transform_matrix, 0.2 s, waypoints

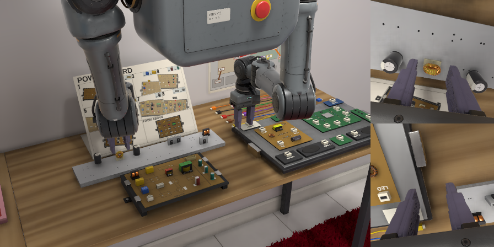R 331 -320 93, 0 0 -100, 0 100 0, 39. L 446 107 55, 0 0 -100, 0 100 0, 42. Base. Camera -787 451 840, 79 -38 -49, -45 -89 -2
right matrix: -1.000 0.000 0.002 0.331 0.000 1.000 0.002 -0.320 -0.002 0.002 -1.000 0.093; gripper: 0.039
left matrix: -1.000 -0.005 0.000 0.446 -0.005 1.000 0.000 0.107 0.000 0.000 -1.000 0.055; gripper: 0.042
base: 0.000 0.000 0.000

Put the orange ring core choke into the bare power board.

right matrix: -1.000 -0.007 0.001 0.330 -0.007 1.000 0.003 -0.320 -0.001 0.003 -1.000 0.093
left matrix: -1.000 0.003 0.004 0.457 0.003 1.000 0.001 0.108 -0.004 0.001 -1.000 0.054
base: -0.001 0.000 0.000
